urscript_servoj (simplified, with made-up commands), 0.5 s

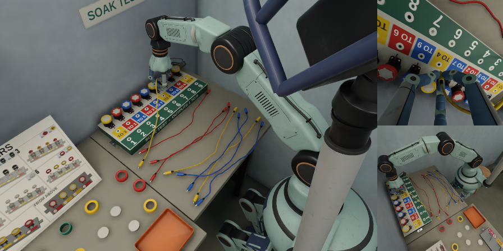R joints 7 43 53 8 75 -99, 621 -55 93, -1 10 -99, 0 99 10, 5, tips 0 -9 146, 9 7 144, -9 6 144. Torso joints 169. Base. Camera -1 489 781, 43 -49 -76, -77 -64 -3
servoj([0.1298, 0.7454, 0.9238, 0.1319, 1.3036, -1.7326])
rq_move(246)
set_thumb([0.000, -0.009, 0.146])
set_index([0.009, 0.007, 0.144])
set_middle([-0.009, 0.006, 0.144])
set_torso([0.169])
set_base([0.000, 0.000, 0.0000])

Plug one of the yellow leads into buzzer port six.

servoj([0.1439, 0.7102, 1.0230, 0.1773, 1.2022, -1.7750])
set_thumb([0.000, 0.011, 0.134])
set_index([-0.008, -0.004, 0.132])
set_middle([0.010, -0.006, 0.130])
